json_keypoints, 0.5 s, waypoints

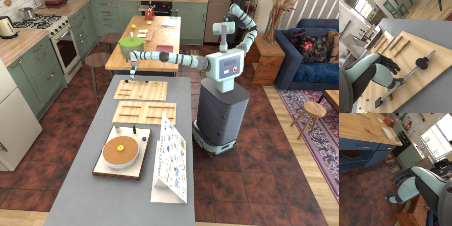R 497 -327 325, 0 -1 -100, 98 -20 0, 37, tips 13 14 105, 20 64 106, 5 64 106. L 365 756 54, 0 0 -100, 86 -51 0, 20, tips 13 -23 104, 20 -56 105, 5 -55 105. Base. Camera -1188 1194 1089, 65 -34 -68, -46 -89 1
{"right": {"points": [497.1, -326.5, 444.5, 469.0, -321.6, 324.5, 525.1, -333.0, 324.6], "thumb": [12.6, 14.3, 104.8], "index": [20.3, 63.9, 105.5], "middle": [5.2, 64.5, 105.6]}, "left": {"points": [365.3, 755.4, 174.1, 382.2, 745.6, 54.1, 348.1, 765.5, 54.2], "thumb": [12.6, -23.1, 104.2], "index": [19.6, -55.5, 105.1], "middle": [5.2, -54.9, 105.2]}, "base": [0.0, 0.0, 0.000]}

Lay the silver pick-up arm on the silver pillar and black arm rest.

{"right": {"points": [496.9, -326.6, 444.6, 468.7, -321.6, 324.5, 525.1, -333.2, 324.6], "thumb": [12.8, 14.7, 104.8], "middle": [5.2, 64.6, 105.6]}, "left": {"points": [366.3, 754.6, 151.2, 383.1, 744.8, 31.2, 349.0, 764.7, 31.3], "thumb": [12.7, -24.1, 104.2], "index": [19.6, -55.1, 105.1], "middle": [5.2, -53.4, 105.2]}, "base": [0.1, -0.1, 0.000]}
